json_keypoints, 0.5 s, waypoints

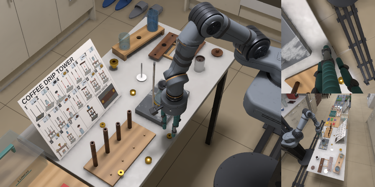R 369 304 60, -1 0 -100, -97 -26 1, 44. Base. Camera -74 1192 1369, 37 -55 -74, -83 -56 0
{"arm": {"points": [369.3, 304.2, 180.2, 399.3, 312.5, 60.0, 337.7, 296.1, 60.5]}, "base": [0.0, 0.0, 0.000]}

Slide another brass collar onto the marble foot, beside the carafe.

{"arm": {"points": [373.5, 305.4, 132.7, 404.3, 314.2, 12.8, 342.8, 297.8, 12.7]}, "base": [0.0, 0.2, 0.000]}
